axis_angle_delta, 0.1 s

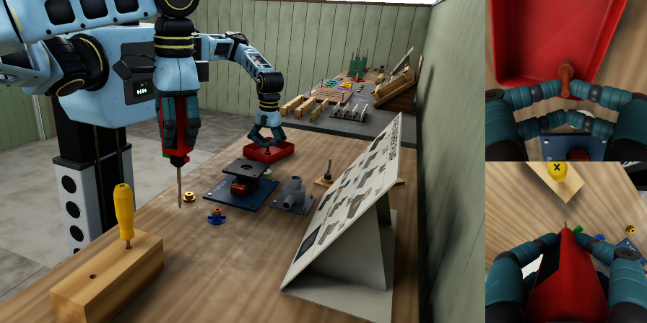R 378 -269 1122, -1 3 -100, -71 71 2, 17, tips 19 -16 129, 19 17 130, -19 18 130, -19 -17 130. L 331 313 899, 1 0 -100, 100 0 1, 3, tips 19 9 109, 19 -10 109, -19 -6 107, -19 6 107. Base. Camera 709 -751 1326, -37 84 -39, 91 41 5

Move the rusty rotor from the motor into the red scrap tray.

right position: 0.0 0.0 0.1; rotation: -0.05 1.00 -0.02 0.1; gripper: 0.2; thumb: -0.1 2.8 -1.7; index: 0.2 -4.2 -3.1; middle: 0.0 -4.3 -3.1; ring: 0.0 4.3 -3.2
left position: 0.0 0.0 0.0; gripper: 0.6; thumb: 0.0 0.2 0.0; index: 0.0 -0.2 0.0; middle: 0.0 -0.2 0.0; ring: 0.0 0.2 0.0
base: 0.0 0.0 0.0
